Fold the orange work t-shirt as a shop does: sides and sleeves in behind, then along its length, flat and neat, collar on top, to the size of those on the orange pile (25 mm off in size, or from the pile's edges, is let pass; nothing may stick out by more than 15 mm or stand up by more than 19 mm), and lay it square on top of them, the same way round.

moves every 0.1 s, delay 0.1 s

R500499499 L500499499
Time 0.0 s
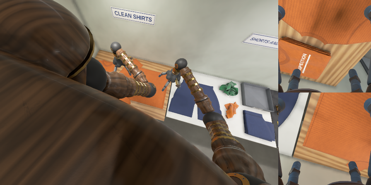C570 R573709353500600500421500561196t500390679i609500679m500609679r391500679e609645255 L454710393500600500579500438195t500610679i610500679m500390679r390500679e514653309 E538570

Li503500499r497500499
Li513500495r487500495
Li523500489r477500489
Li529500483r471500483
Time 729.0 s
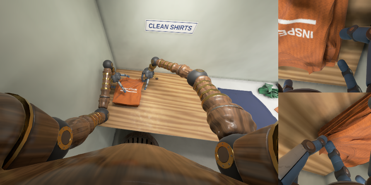C560 R514717415467594492406467497000t500495681i616500677m500513682r384500677e586610337 L442711398513599499421510440175t500554676i638500662m500360661r440500679e431664296 E505560

L501506497503503498500
L500506496503504497500
L500506495503504497500
L500506496503503497500
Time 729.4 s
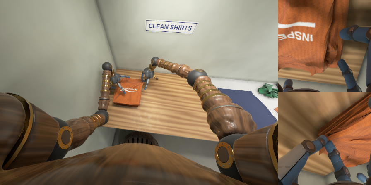C560 R514717415467594492406467497000t500495681i616500677m500513682r384500677e586610337 L443714397517599502419515444175t500554676i638500662m500360661r440500679e431666293 E505560

L501505498502502498500
L501507498501501499500
L501510498
L502510498
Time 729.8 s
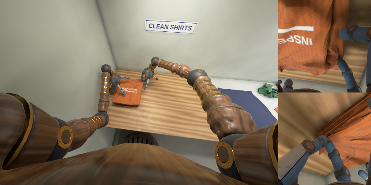C560 R514717415467594492406467497000t500495681i616500677m500513682r384500677e586610337 L443717396520598504417519447175t500554676i638500662m500360661r440500679e431667290 E505560

L503508499
L503505499
L504504499
L504503498
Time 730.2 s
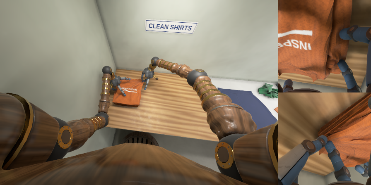C560 R514717415467594492406467497000t500495681i616500677m500513682r384500677e586610337 L444721396520598504417519447175t500554676i638500662m500360661r440500679e431667289 E505560

L505502498
L506501498
L507501498
L508502498
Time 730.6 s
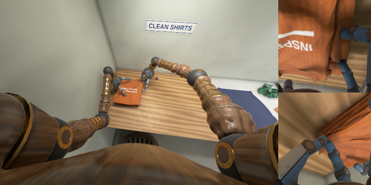C560 R514717415467594492406467497000t500495681i616500677m500513682r384500677e586610337 L445722396519598505417519447176t500555676i638500662m500360661r440500679e432667289 E505560

L509502498
L510501497
L510501497
L509501497
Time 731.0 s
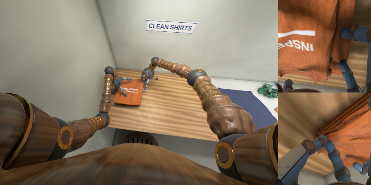C560 R514717415467594492406467497000t500495681i616500677m500513682r384500677e586610337 L448722396519598505417518448177t500556676i638500662m500360661r440501679e433668289 E505560

L509501497
L509501498
L508501498
L506501498
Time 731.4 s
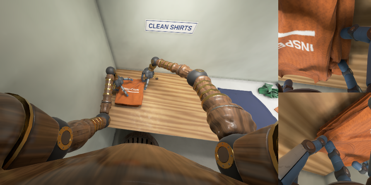C560 R514717415467594492406467497000t500495681i616500677m500513682r384500677e586610337 L451722395519598505417518447177t500556676i638500662m500360661r440501679e433668288 E505560

L505501498
hold
Lt500498500
hold
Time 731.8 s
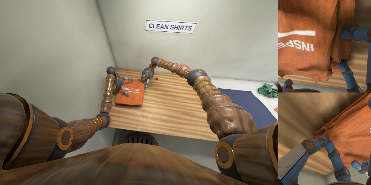C560 R514717415467594492406467497000t500495681i616500677m500513682r384500677e586610337 L452722395519598504417518448178t500557676i638500662m500360661r440501679e434668288 E505560

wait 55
L501502498
L500502499
L498501499
L497501499
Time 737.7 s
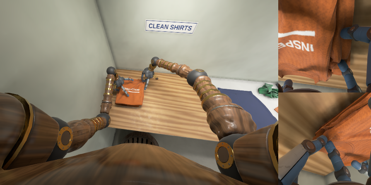C560 R514717415467594492406467497000t500495681i616500677m500513682r384500677e586610337 L452722395519598504417518448177t500556676i638500662m500360661r440500679e433668288 E505560

L495501499
L494501499
L494500499
L494500500
